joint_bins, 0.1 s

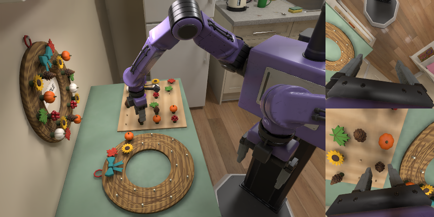R joints 133 6 -44 113 59 -43 -50, 358 -508 65, 0 0 -100, 29 96 0, 46. L joints 134 30 68 116 98 92 -133, 382 55 253, 0 0 -100, 0 100 0, 94. Torso joints 730. Base. Camera 769 146 738, -49 -59 -64, -74 67 -5

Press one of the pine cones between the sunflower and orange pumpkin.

126 130 130 127 129 131 126 124 128 128 128 128 128 128 128 255 128 128 128 128
